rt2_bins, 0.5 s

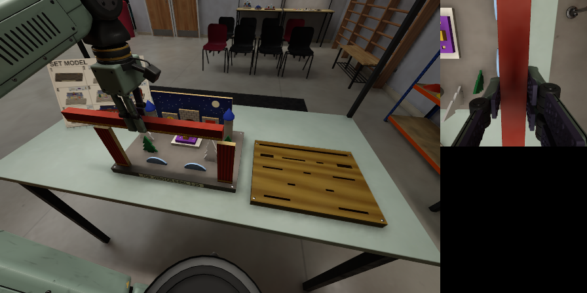R 635 97 214, 0 0 -100, -91 41 0, 25. Base. Camera 236 -19 467, 71 -17 -69, -23 -97 0

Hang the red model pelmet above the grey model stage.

0 122 101 114 128 128 128 253 128 128 128
